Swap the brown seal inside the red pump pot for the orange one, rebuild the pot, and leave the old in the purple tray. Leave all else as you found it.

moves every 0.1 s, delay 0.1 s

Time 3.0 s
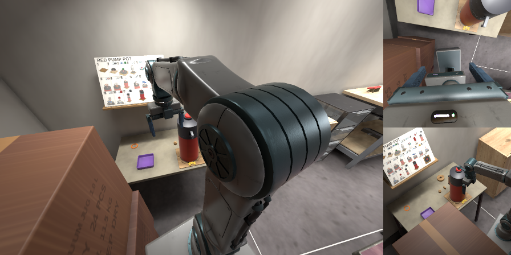C537 R476578353500600501589500546110e517515275 E472538

hold
B500500495
B500500484
B500500466
R501500501 B500500450
B500500438
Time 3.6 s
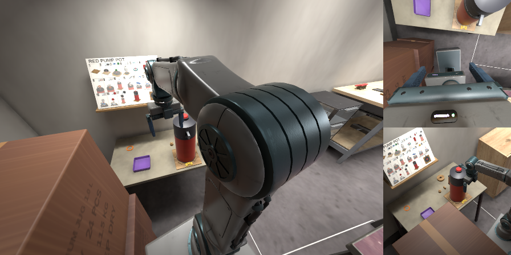C537 R476578353500600501589500546110e517515275 E472538

B500500431
R501500500 B500500427
B500500428
B500500433
B500500442
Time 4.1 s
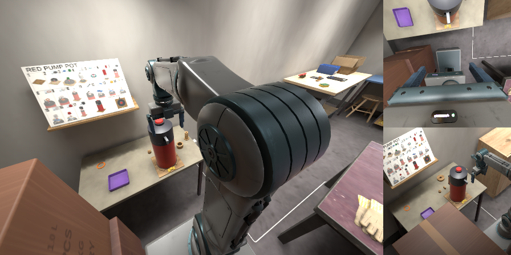C537 R477578353500600501589500546110e517515275 E472538

B500500455
B500500472
R499500499 B501500489
B509500502
B523500511
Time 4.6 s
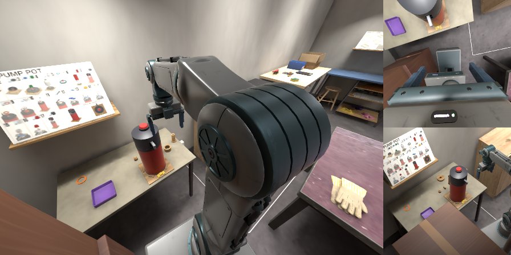C537 R476578353500600501589500546110e516515275 E472538

B538501517
R498501503 B550501520
B556501521
B556501521
B550501520
